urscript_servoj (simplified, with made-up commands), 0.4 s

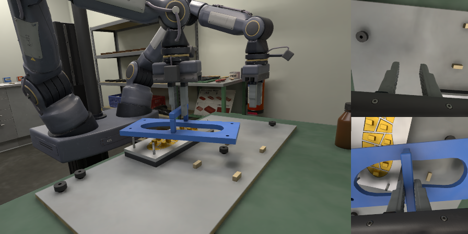R joints -3 41 30 85 -39 73 -64, 497 -64 142, 0 0 -100, 94 33 0, 14. L joints -9 45 -11 67 -13 70 6, 589 214 118, 0 -1 -100, 0 -100 1, 33. Torso joints 432. Base. Camera 831 -477 266, -62 74 -25, 77 63 -6
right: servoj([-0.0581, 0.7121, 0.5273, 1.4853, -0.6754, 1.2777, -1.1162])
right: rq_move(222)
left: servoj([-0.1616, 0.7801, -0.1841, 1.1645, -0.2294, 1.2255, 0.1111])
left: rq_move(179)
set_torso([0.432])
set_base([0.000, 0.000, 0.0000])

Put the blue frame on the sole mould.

right: servoj([-0.0450, 0.7145, 0.6894, 1.5993, -0.7400, 1.2954, -1.5744])
right: rq_move(255)
left: servoj([-0.1627, 0.7804, -0.1858, 1.1654, -0.2320, 1.2222, 0.1131])
set_base([0.000, 0.000, -0.0001])
